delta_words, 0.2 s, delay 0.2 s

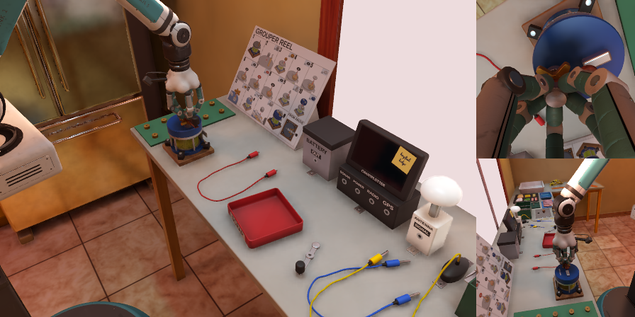R -190 649 1102, 0 100 0, 75 0 66, 18, tips 0 -16 146, 16 -5 146, 10 14 146, -11 13 146, -15 -5 146. Camera 810, -3 60 80, 100 5 0

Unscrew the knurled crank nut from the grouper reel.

R up 1 ccw 49 close 15t500517491i477504485m486480485r517483485l521507486
